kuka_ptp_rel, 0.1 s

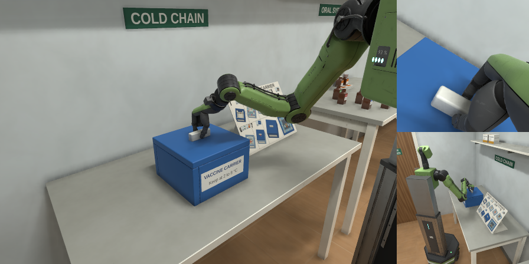R joints 5 32 116 -96 65, 470 -376 187, 12 2 -99, 52 -85 5, 7, tips 15 32 123, 15 62 126, 7 45 63, -11 43 56. Torso joints 811. Base. Camera 560 460 548, -9 -92 -39, -99 12 -4

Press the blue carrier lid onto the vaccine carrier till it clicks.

PTP_REL {A1 -0.02, A2 0.10, A3 0.34, A4 -0.28, A5 0.06}
GRIP(0.0)
